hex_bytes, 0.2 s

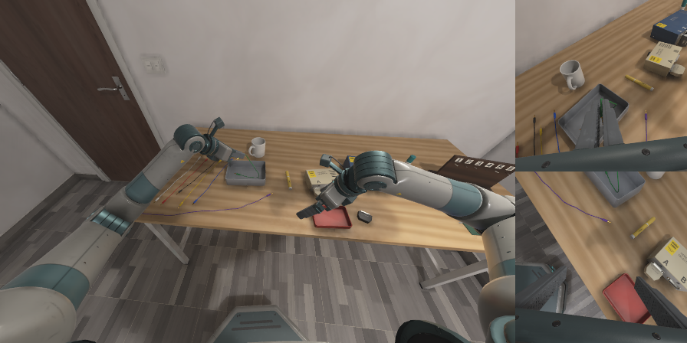R 193 502 344, -22 92 31, 73 -6 68, 128. L -73 469 563, 49 68 55, 74 0 -67, 6. Base. Camera 672, 0 71 70, 100 0 0

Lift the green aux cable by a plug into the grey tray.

80080080080080080000062476F9157FB7ED7FAFFF800800800
